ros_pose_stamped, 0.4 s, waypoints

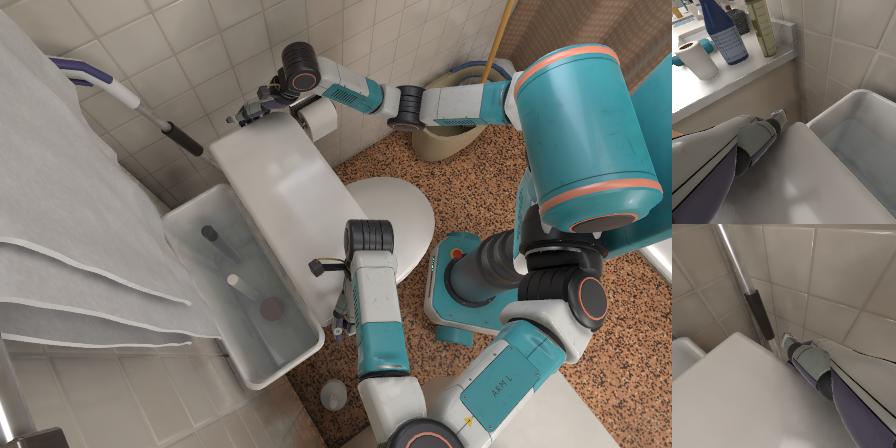R 705 -90 363, 3 62 -78, 84 -44 -31, 0, tips 54 100 78, 23 81 108, 4 66 109, -12 58 100, -30 54 90. L 445 251 362, 42 -2 -91, 54 -79 28, 0, tips 54 -100 78, 22 -74 107, 5 -62 107, -11 -59 102, -31 -61 93. Camera 426 351 1177, 6 -32 -95, -98 -20 0
right_pose: {position: {x: 0.7050, y: -0.0896, z: 0.3632}, orientation: {x: -0.831, y: -0.448, z: -0.172, w: 0.281}}
right_gripper: {position: 0.0000}
right_thumb: {thumb_x: 0.0539, thumb_y: 0.1004, thumb_z: 0.0779}
right_index: {index_x: 0.0225, index_y: 0.0809, index_z: 0.1080}
right_middle: {middle_x: 0.0041, middle_y: 0.0660, middle_z: 0.1090}
right_ring: {ring_x: -0.0123, ring_y: 0.0579, ring_z: 0.1004}
right_little: {little_x: -0.0299, little_y: 0.0537, little_z: 0.0897}
left_pose: {position: {x: 0.4451, y: 0.2513, z: 0.3618}, orientation: {x: 0.925, y: 0.311, z: 0.202, w: 0.081}}
left_gripper: {position: 0.0000}
left_thumb: {thumb_x: 0.0544, thumb_y: -0.1000, thumb_z: 0.0780}
left_index: {index_x: 0.0224, index_y: -0.0736, index_z: 0.1070}
left_middle: {middle_x: 0.0046, middle_y: -0.0624, middle_z: 0.1066}
left_ring: {ring_x: -0.0115, ring_y: -0.0589, ring_z: 0.1018}
left_little: {little_x: -0.0309, little_y: -0.0611, little_z: 0.0930}

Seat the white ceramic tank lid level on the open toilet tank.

right_pose: {position: {x: 0.7310, y: -0.0480, z: 0.3727}, orientation: {x: -0.831, y: -0.453, z: -0.176, w: 0.271}}
right_thumb: {thumb_x: 0.0535, thumb_y: 0.1005, thumb_z: 0.0780}
right_index: {index_x: 0.0226, index_y: 0.0760, index_z: 0.1071}
right_middle: {middle_x: 0.0045, middle_y: 0.0622, middle_z: 0.1065}
right_ring: {ring_x: -0.0121, ring_y: 0.0566, ring_z: 0.0991}
right_little: {little_x: -0.0295, little_y: 0.0524, little_z: 0.0887}
left_pose: {position: {x: 0.4711, y: 0.2914, z: 0.3666}, orientation: {x: 0.926, y: 0.312, z: 0.197, w: 0.078}}
left_thumb: {thumb_x: 0.0545, thumb_y: -0.0999, thumb_z: 0.0783}
left_index: {index_x: 0.0224, index_y: -0.0697, index_z: 0.1048}
left_middle: {middle_x: 0.0047, middle_y: -0.0608, middle_z: 0.1054}
left_ring: {ring_x: -0.0114, ring_y: -0.0573, ring_z: 0.1005}
left_little: {little_x: -0.0301, little_y: -0.0582, little_z: 0.0910}
